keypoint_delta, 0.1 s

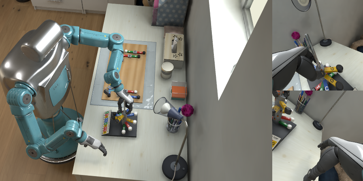R -171 1511 652, 0 100 0, 94 0 -34, 96, tips 15 -12 123, 21 106 124, 4 106 125. L -15 1467 867, -11 90 -41, -96 0 26, 13, tips 15 -27 124, 16 -65 125, 7 -45 63. Base. Camera 1630, 3 82 57, 100 -3 0

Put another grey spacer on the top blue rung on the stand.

R500500500 L500501500513500496487500503t502481494i503518494m500500500 B500500500
